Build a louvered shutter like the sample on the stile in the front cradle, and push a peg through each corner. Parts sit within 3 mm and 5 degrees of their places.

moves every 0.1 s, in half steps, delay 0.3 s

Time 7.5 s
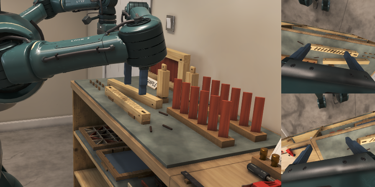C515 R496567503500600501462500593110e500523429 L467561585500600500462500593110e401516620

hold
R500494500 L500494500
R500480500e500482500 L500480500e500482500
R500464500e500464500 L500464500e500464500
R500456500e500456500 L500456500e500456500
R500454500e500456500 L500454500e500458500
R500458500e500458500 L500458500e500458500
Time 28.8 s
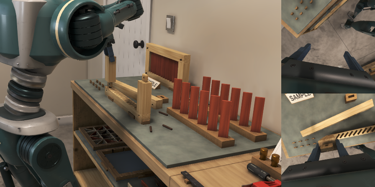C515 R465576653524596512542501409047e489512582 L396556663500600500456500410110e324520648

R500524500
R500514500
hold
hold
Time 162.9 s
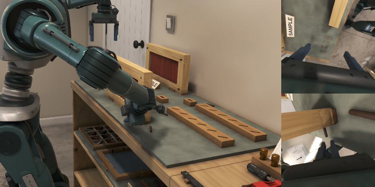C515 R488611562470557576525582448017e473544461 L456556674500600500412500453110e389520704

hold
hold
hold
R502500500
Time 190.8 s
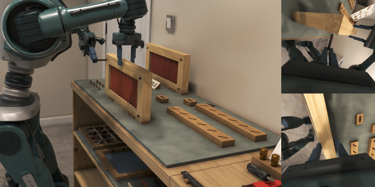C515 R485572611500600500591500542046e492509537 L449575644538557427523418448006e354535692

R500498500500500500460
R500500500500500500463
hold
hold
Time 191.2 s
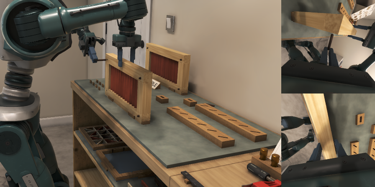C515 R485572611500600500591500542036e492509537 L449575643538557427523418448006e354535692

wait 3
L502500500
L504502503500500498500
hold
L502500500
L504500501
L504500503
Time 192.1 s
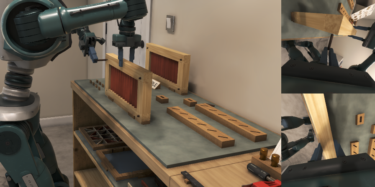C515 R485572611500600500591500542035e492509537 L450576644539557428522418447006e354535692

L504500503
hold
L504500501
L504500503
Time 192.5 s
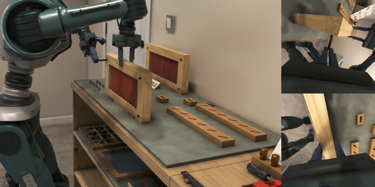C515 R485572611500600500591500542035e492509537 L450576644539557428522418447006e355535693

hold
L504500503
L506500503
L508500503
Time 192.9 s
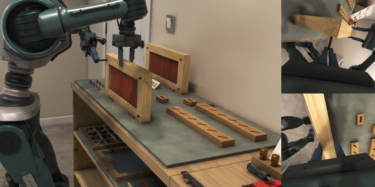C515 R485572611500600500591500542035e492509537 L451576644539557428523418448006e355535693

hold
hold
hold
L485500494
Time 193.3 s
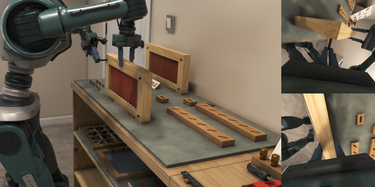C515 R485572611500600500591500542035e492509537 L452576645539557427522418447006e357535694

L470500486498502500500e468510481
L456500480e458512472
L449500477e449510462
L452500479502500502500e453508463
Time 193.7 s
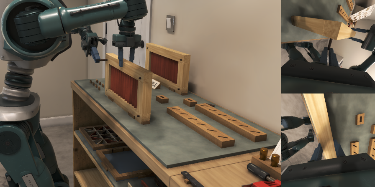C515 R485572611500600500591500542035e492509537 L450576644539557427522418448006e353536692

L464500483
L481500491
L498500500
L519500509
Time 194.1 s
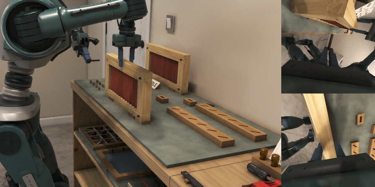C515 R485572611500600500591500542035e492509537 L440575639538557427522418448006e343537684

L536500515
L540500518
L534500515
L521500509
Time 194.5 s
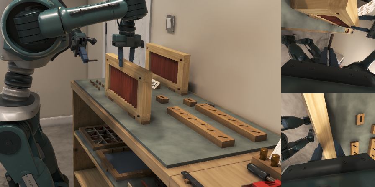C515 R485572611500600500591500542035e492509537 L441575640538557427523418447006e347537687

hold
hold
hold
hold
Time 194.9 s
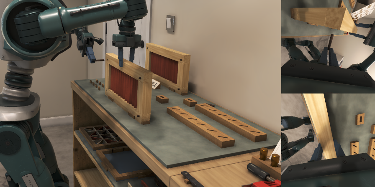C515 R485572611500600500591500542035e492509537 L447576643538557427523418448006e352536691

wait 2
L506500503500498498500
L513500506501496496500
L511500506
L508500503
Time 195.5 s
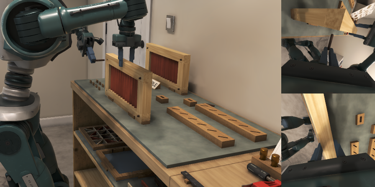C515 R485572611500600500591500542035e492509537 L448575643539557427523418448006e352536691

hold
L504500503
L504500503
L504500501
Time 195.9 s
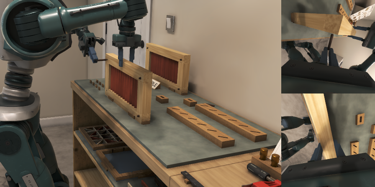C515 R485572611500600500591500542035e492509537 L450576644540557428522418448006e353536692

L504500501
hold
L502500502
L504500503
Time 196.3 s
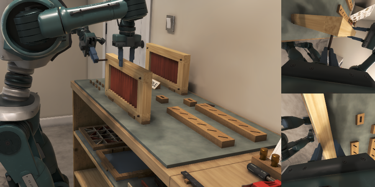C515 R485572611500600500591500542035e492509537 L451576644540557428522418448006e354535692

hold
L504500501
L506500503
L508498503
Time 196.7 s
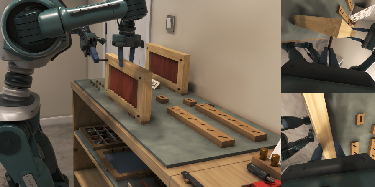C515 R485572611500600500591500542035e492509537 L451576644540557428522418448006e355535693

hold
L502500500
hold
hold
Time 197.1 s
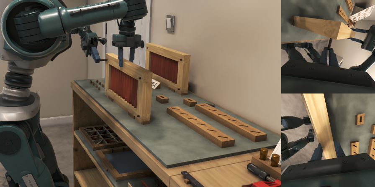C515 R485572611500600500591500542035e492509537 L452575645540557428522418448006e356535693

L485500494e481508489
L469500488e467516477
L456502482
L449502477
L452500479
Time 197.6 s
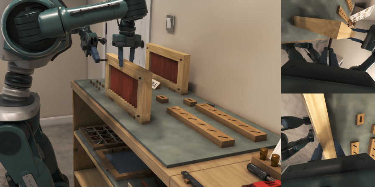C515 R485572611500600500591500542035e492509537 L450575644540557428522418448006e352537691

L464500483
L481500491
L498500500
L519500509
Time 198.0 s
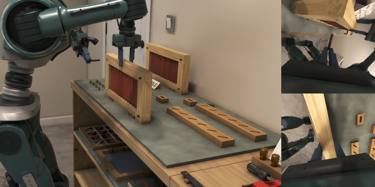C515 R485572611500600500591500542035e492509537 L440575639541556428522418448006e342537683

L536500515e538502532
L540500518e542502532
L534500515e535500525
L519500509
